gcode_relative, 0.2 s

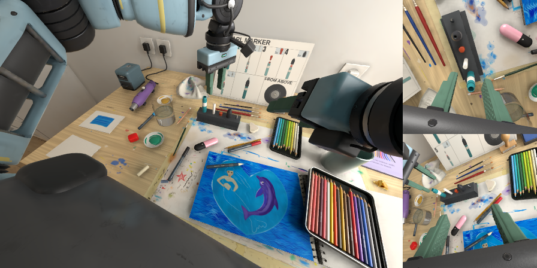R 468 -35 236, 64 38 -66, 21 -92 -33, 64. L 611 171 158, 0 -1 -100, -91 41 0, 38. Base. Head 26 51. Camera 225 33 408, 57 28 -77, 44 -90 0

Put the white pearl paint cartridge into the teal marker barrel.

T2 G91 G1 X3.5 Y2.6 Z-6.4 A0.0 B0.0 C7.7 S34.8
